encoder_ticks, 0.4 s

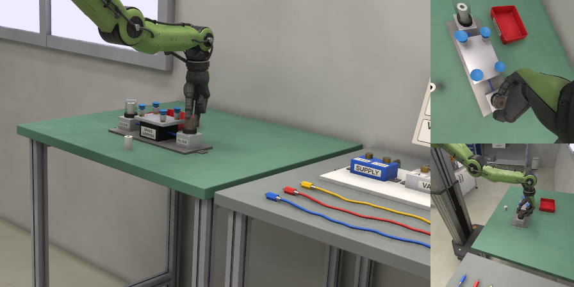R joints 44 -1 42 -83 -30, 585 -166 924, -47 -30 -83, 73 41 -55, 41, tips 15 18 124, 24 72 125, 7 76 125, -10 43 56. Torso joints 871. Base. Camera -864 -1448 1354, 75 61 -25, 64 -77 4
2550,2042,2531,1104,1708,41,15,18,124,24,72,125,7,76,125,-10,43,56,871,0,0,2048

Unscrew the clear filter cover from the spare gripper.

2561,2033,2504,1103,1516,26,13,46,117,22,65,123,7,63,122,-10,43,56,871,0,0,2048
